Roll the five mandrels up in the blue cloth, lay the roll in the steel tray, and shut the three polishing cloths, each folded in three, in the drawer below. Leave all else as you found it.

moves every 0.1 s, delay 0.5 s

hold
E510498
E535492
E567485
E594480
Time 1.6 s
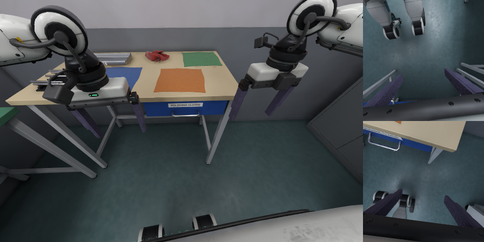C547 R560573327500600500599500515128e620518282 L451576312500600500401500485128e388513272 E491547

E605478
E596480
E568485
hold
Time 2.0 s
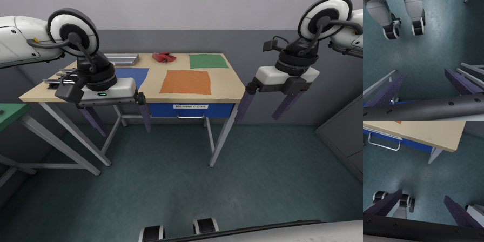C545 R576574314500600500600500497128e627518260 L466577319500600500400500503128e397514290 E501545

hold
hold
hold
hold
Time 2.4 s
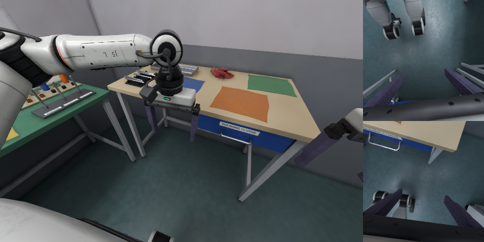C540 R600575281500600500592500462128e628520212 L500579324500600500407500538128e424515321 E522541

hold
hold
R500498500 L500498500
R500493500e500493500 L500493500e500493500
R500486500e500485500 L500486500e500486500
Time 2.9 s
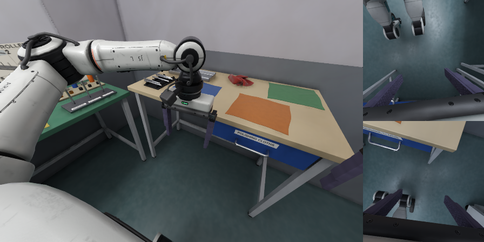C539 R603576275500600500590500457128e627520205 L504579323500600500410500543128e429516325 E525540

R500481500e500481500 L500481500e500481500
R500476500e500479501 L500476500e500479500
R500474500e500478501 L500474500e500477500
R500476500e500478500 L500477500e500477500
R500480500e500478500 L500480500e500478500
R500479500e500478500 L500479500e500478500
